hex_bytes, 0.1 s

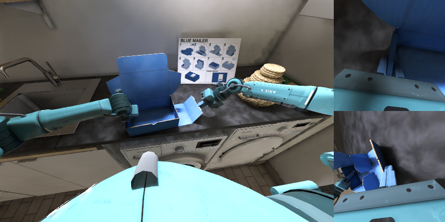R 166 432 434, -58 79 20, 81 58 5, 0. L -204 454 386, -17 87 46, 98 9 19, 14. Base. Head -8 47. Camera 477, 0 73 68, 100 0 0

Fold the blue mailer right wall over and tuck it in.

8077F17FD800800800FFF800800800800800800E35800800800800800
